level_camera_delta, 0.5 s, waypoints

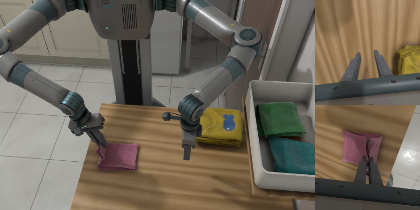R -240 1092 786, 30 95 0, -95 30 3, 7. L 105 1055 718, 0 100 0, 9 0 100, 40. Base. Camera 1184, -1 74 68, 100 1 0

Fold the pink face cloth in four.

R549522498501500546499 L500500500500500500500 B500500500
